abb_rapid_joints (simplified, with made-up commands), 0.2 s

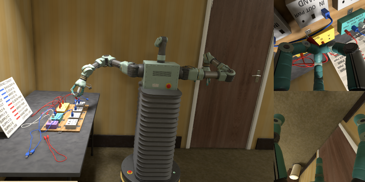R joints 97 100 -68 128 -133 149 150, 232 -474 273, 0 0 -100, 100 0 0, 142, tips 0 -82 147, 71 41 147, -71 41 147. L joints 96 34 98 119 -58 -62 -131, 30 683 145, -29 37 -88, -95 -25 21, 1, tips 0 7 134, 7 -4 130, -7 -7 134. Torso joints 313. Base. Camera -1728 362 719, 96 -10 -27, -8 -99 7
T_ROB_R: MoveAbsJ [97.1,100.4,-68.2,128.5,-133.1,149.0,150.4], v10, fine, tool0;
T_ROB_R: g_MoveTo 142.1;
T_ROB_R: Set_thumb [0.0,-81.8,146.7];
T_ROB_R: Set_index [70.7,40.8,146.7];
T_ROB_R: Set_middle [-70.7,40.8,146.7];
T_ROB_L: MoveAbsJ [96.3,34.1,97.9,119.2,-57.7,-61.7,-130.7], v10, fine, tool0;
T_ROB_L: g_MoveTo 1.0;
T_ROB_L: Set_thumb [0.0,7.2,133.7];
T_ROB_L: Set_index [7.0,-4.4,129.7];
T_ROB_L: Set_middle [-6.9,-7.3,134.4];
Set_torso [312.6];
Set_base [0.0,0.0,0.0];

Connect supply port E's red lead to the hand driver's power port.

T_ROB_R: MoveAbsJ [97.2,100.5,-68.1,128.5,-133.1,149.0,150.4], v10, fine, tool0;
T_ROB_L: MoveAbsJ [90.3,33.5,104.5,118.9,-52.7,-58.5,-134.2], v200, fine, tool0;
T_ROB_L: g_MoveTo 0.0;
T_ROB_L: Set_thumb [0.0,0.6,129.4];
T_ROB_L: Set_index [4.9,-3.0,128.3];
T_ROB_L: Set_middle [2.1,0.7,126.4];
Set_base [-0.1,-0.1,0.0];
